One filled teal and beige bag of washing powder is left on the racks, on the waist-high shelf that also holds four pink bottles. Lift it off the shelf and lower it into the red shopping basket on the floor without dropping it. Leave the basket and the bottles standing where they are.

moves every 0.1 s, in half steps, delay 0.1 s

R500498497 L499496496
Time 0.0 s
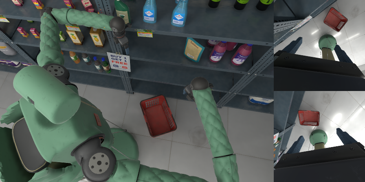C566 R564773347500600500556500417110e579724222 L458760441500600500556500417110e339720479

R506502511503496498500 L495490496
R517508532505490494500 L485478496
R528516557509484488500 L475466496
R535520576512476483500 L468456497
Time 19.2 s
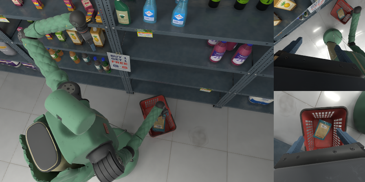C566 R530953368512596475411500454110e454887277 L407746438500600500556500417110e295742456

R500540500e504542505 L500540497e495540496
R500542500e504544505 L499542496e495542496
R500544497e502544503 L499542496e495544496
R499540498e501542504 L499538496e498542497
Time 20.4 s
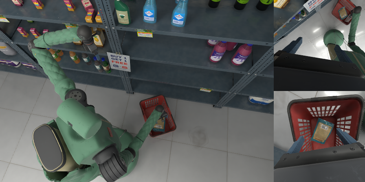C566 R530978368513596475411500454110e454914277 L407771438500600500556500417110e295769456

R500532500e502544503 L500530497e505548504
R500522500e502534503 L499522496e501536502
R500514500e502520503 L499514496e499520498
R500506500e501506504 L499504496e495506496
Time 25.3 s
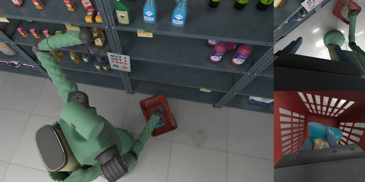C566 R529999368518597481425500433043e456923272 L407777438500600500556500417110e297778457

R498496501500500500490
R498496501503500500490
R500496500503500500490
R500494500501500502490
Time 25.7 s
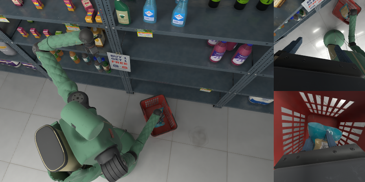C566 R528998368518596481426501433040e456923272 L407777438500600500556500417110e297778457

R500494500501500502490
R500496500503500500490
hold
hold
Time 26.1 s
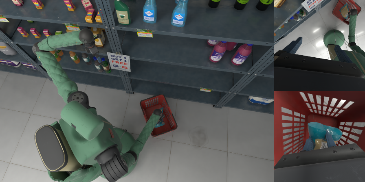C566 R529999368518596481426500433037e456923272 L407777438500600500556500417110e297778457

hold
hold
hold
hold
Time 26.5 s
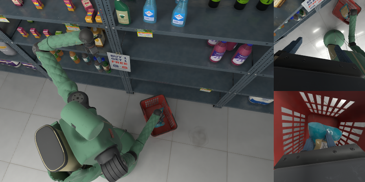C566 R529999368518596481426501433037e456923272 L407777438500600500556500417110e297778457

hold
hold
hold
hold
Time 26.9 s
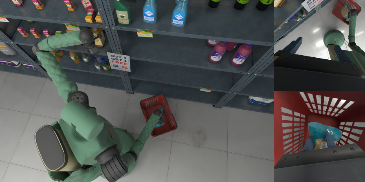C566 R529999368518596481426501433037e456923272 L407777438500600500556500417110e297778457

hold
hold
hold
hold
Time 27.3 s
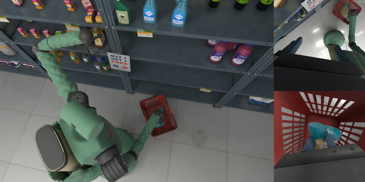C566 R529999368518596481426501433037e456923272 L407777438500600500556500417110e297778457

hold
hold
hold
hold
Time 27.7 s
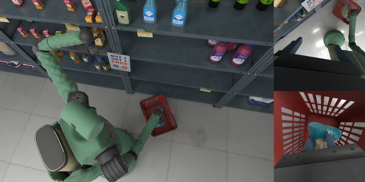C566 R529999368518596481426501433037e456923272 L407777438500600500556500417110e297778457

hold
hold
hold
hold
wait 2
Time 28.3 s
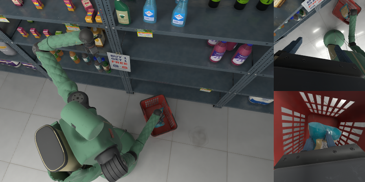C566 R529999368518596481426501433037e456923272 L407777438500600500556500417110e297778457

hold
hold
hold
hold
hold
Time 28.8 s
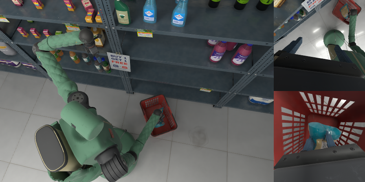C566 R529999368518596481426501433037e456923272 L407777438500600500556500417110e297778457

R500494500501500502490
hold
hold
hold
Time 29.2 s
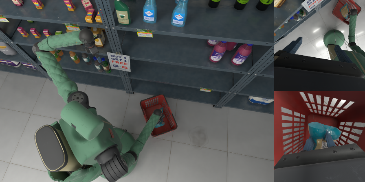C566 R529999368518596480426500433035e456923272 L407777438500600500556500417110e297778457

hold
hold
hold
hold
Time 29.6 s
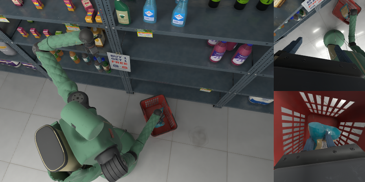C566 R529999368518596480426500433035e456923272 L407777438500600500556500417110e297777457

hold
hold
hold
hold
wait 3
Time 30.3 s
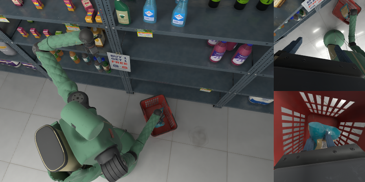C566 R529999368518596480426500433035e456923272 L407777438500600500556500417110e297777457

hold
hold
hold
hold
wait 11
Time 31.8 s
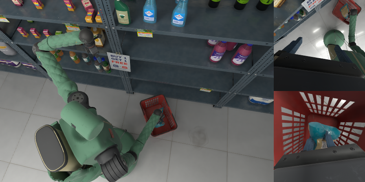C566 R529999368518596480426500433035e456923272 L407777438500600500556500417110e297777457

hold
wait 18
R499510506
R502530509502496499500
R502550513502492499500
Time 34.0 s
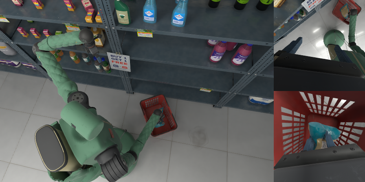C566 R529999369518596480426500433035e457922273 L407777438500600500556500417110e296777457

R504562515503492500500e527494522
R503566518501492502500
R505564516501492502500
R503558518503492500500
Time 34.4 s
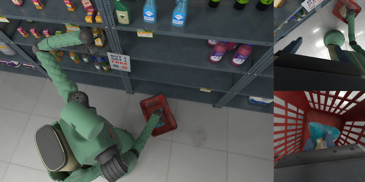C566 R530999372519596481430500429035e462921279 L407777438500600500556500417110e296777457

R502554513503492500500
R502554503
R504556492
R505556486
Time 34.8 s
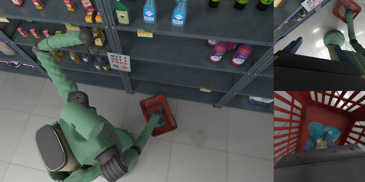C566 R530999373520596482433500426035e466919284 L407777438500600500556500417110e296777457

R503556488503500500490
R500556487
R500554487
R501550484500500500490e530488527
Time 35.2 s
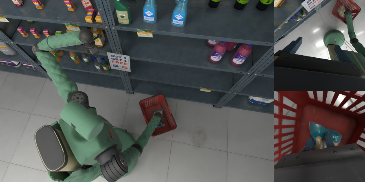C566 R532999371519597483433501426033e470917289 L406777438500600500556500417110e296777457

R498548484500500500490e534488522
R495536484499498498490e525492514
Re512498509
hold
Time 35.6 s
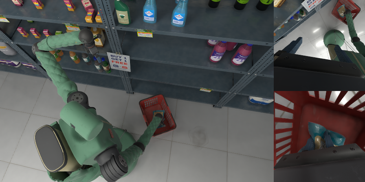C566 R533999371518597483433500426030e474916290 L406777438500600500556500417110e297777457

hold
hold
hold
hold
hold
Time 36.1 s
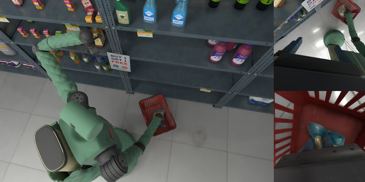C566 R533999371518597483433500426030e474916290 L406778438500600500556500417110e297777457

hold
hold
hold
hold
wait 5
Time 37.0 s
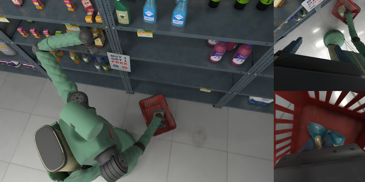C566 R533999370519597483433500426030e474916290 L406777438500600500556500417110e297777457

hold
hold
hold
hold
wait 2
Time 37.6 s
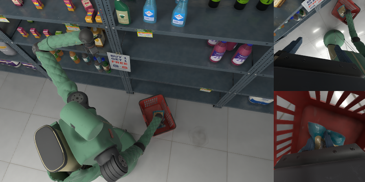C566 R533999370519597483433500426030e474916290 L406777438500600500556500417110e297777458

hold
hold
hold
hold
hold
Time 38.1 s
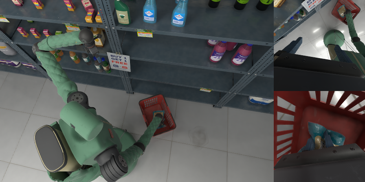C566 R533999370519597482433500426030e474916290 L406777438500600500556500417110e297777458

hold
hold
hold
hold
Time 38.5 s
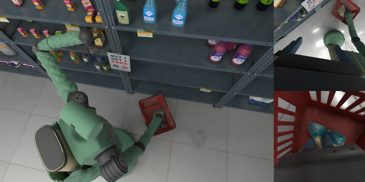C566 R533999370519597482433500426030e474916290 L406777438500600500556500417110e297777458

hold
hold
hold
hold
hold
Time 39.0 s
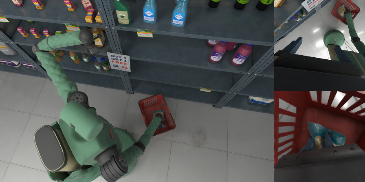C566 R533999370519597482433500426030e474916290 L406777438500600500556500417110e297777458

hold
hold
hold
hold
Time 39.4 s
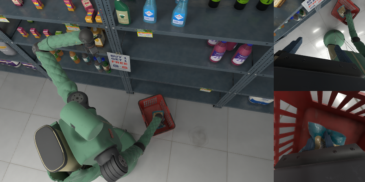C566 R533999370519597482433500426030e474916290 L406777438500600500556500417110e297777458

hold
hold
hold
hold
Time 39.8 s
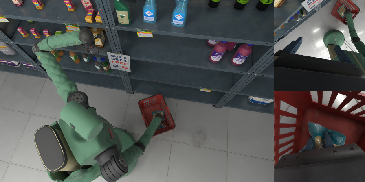C566 R533999370519597482433499426030e474916290 L406777438500600500556500417110e297777458

hold
hold
hold
R493514498502500499490
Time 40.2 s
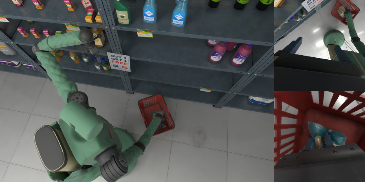C566 R533999370519597483433500426029e474916290 L406777438500600500556500417110e297777458

R497506500502500499540
R497508500502500499540
R497510500502500496540
R492512499500500497540
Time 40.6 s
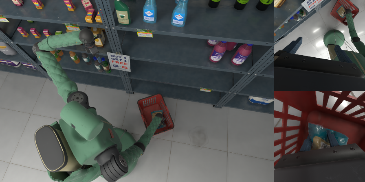C566 R534999372519597483433500426068e474916291 L407777438500600500556500417110e297777457

R493514490500500497540
R497510492502500499540
R496510491502500499535
hold
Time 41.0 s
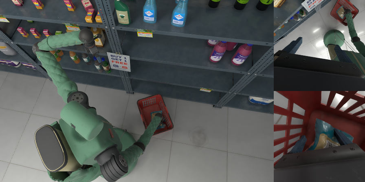C566 R533999371518597482433499426106e474916291 L407777438500600500556500417110e297777457

hold
hold
R499508496
R500490497
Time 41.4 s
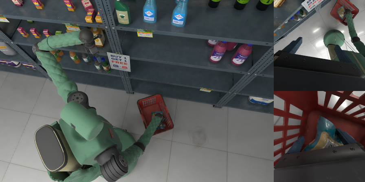C566 R533999371518597482433498425109e474916290 L407777438500600500556500417110e297777457

R500466497
R504430499
R502404499
R500390500e472518443
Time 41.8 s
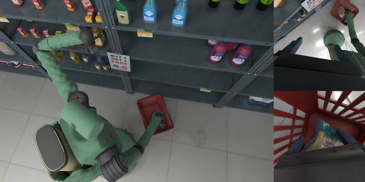C566 R533999371519597483433499425110e469919282 L407777438500600500556500417110e296777457

R497390500e480514453
R496390501e482510466
R496392501e484506475
R495392504e487504482
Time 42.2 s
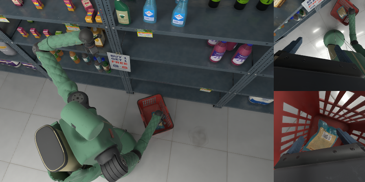C566 R532999371519597483433500426110e465922273 L407777438500600500556500417110e297778457

R494390505e489502486
R492392503e491502492
R494390502e495500496
R495390504e498500501
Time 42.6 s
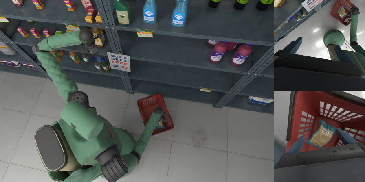C566 R531986372520597483433501426110e462922270 L407777438500600500556500417110e297777457

R495396504e501498504
R494408502e502500506
R494426502e503498508
R497460500
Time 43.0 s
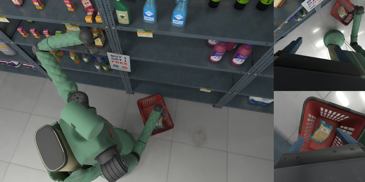C566 R530968373519597483433500426110e462922270 L407777438500600500556500417110e297777457

hold
R499498498
hold
hold
hold
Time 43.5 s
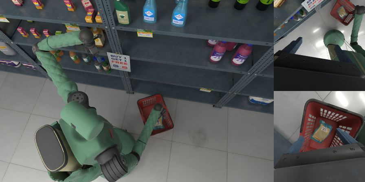C566 R530966373519597483433500426110e462922270 L407777438500600500556500417110e296777457

R500498500
R501498502
hold
hold
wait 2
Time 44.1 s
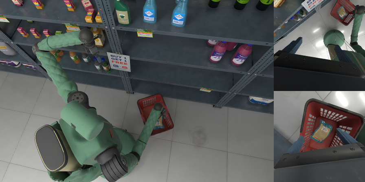C566 R530966373519597483433500426110e463922271 L407777438500600500556500417110e296777457

hold
hold
hold
hold
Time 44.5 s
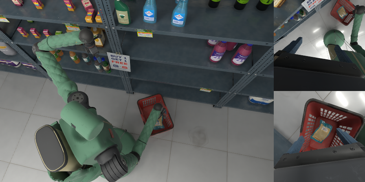C566 R530966373519597483433500426110e463922271 L407777438500600500556500417110e296777457

hold
hold
hold
hold
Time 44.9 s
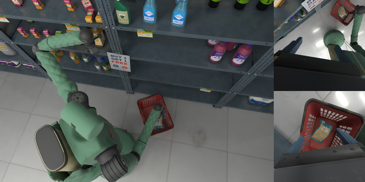C566 R530966373519597483433500426110e463922271 L407777438500600500556500417110e296777457

done
